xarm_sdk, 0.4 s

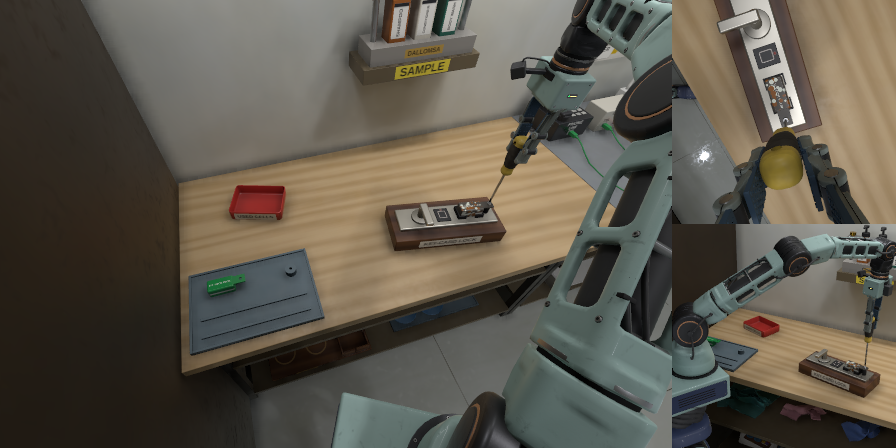R 659 -128 270, -2 4 -100, 96 28 -1, 31. Base. Head 12 51. Camera -5 151 735, 61 13 -78, 21 -98 0
arm.set_servo_cartesian([659.2, -128.0, 269.7, -179.4, -2.9, 106.4])
arm.set_gripper_position(191)
base.move(0.0, 0.0, 0.0)
head.move(12.1, 51.1)

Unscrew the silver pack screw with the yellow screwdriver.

arm.set_servo_cartesian([654.6, -127.5, 271.0, -179.4, -2.9, 52.9])
arm.set_gripper_position(2)
base.move(-0.2, 0.0, 0.0)
head.move(11.9, 51.0)
